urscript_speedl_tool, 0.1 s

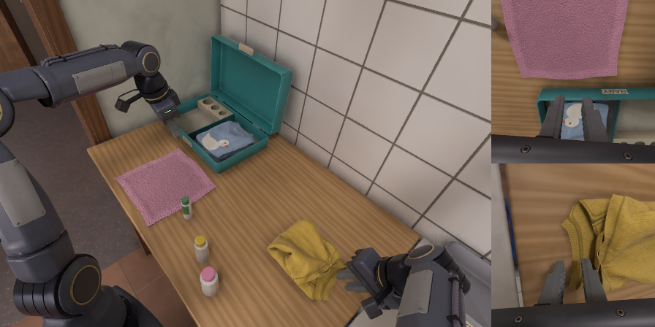R 249 630 260, -30 90 31, -64 -43 64, 20. L -188 500 628, 17 98 11, -55 0 84, 20. Base. Camera 670, 2 71 71, 100 -3 0

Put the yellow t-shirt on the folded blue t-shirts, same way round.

speedl(in_tool([-0.009, 0.008, -0.094, 0.38, 0.02, -0.43]), a=5) # right
rq_move(209) # right
speedl(in_tool([0.000, 0.000, 0.000, 0.00, 0.00, 0.00]), a=5) # left
rq_move(208) # left
set_base([0.000, 0.000, 0.00])
